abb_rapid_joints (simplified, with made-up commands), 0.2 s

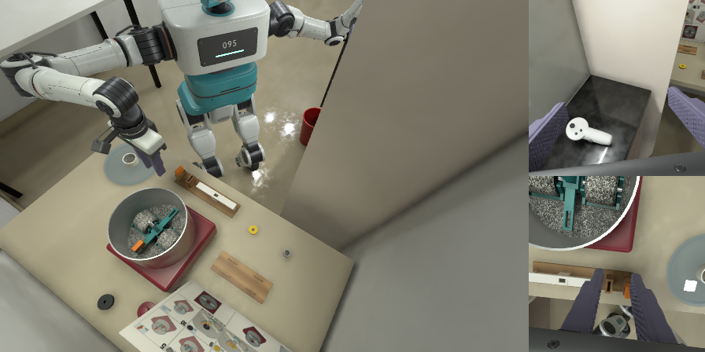R joints 118 68 -98 108 -76 103 101, 407 -347 1001, 1 -1 -100, -87 -50 0, 34. L joints -5 66 61 119 -74 91 -5, 393 392 1137, 72 -46 -52, -50 -86 6, 128. Torso joints 300. Base. Camera 854 -280 1627, -40 29 -87, 45 89 8
T_ROB_R: MoveAbsJ [117.6,67.5,-98.2,107.5,-75.5,103.4,101.0], v10, fine, tool0;
T_ROB_R: g_MoveTo 33.9;
T_ROB_L: MoveAbsJ [-5.0,66.5,60.6,118.9,-73.8,90.7,-4.9], v10, fine, tool0;
T_ROB_L: g_MoveTo 128.0;
Set_torso [299.7];
Set_base [0.0,0.0,0.0];

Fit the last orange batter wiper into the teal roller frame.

T_ROB_R: MoveAbsJ [113.5,71.2,-99.4,117.6,-77.4,98.2,106.8], v300, fine, tool0;
T_ROB_L: MoveAbsJ [-5.0,66.5,60.6,119.0,-73.9,90.7,-4.9], v10, fine, tool0;
Set_base [-0.1,0.0,0.0];
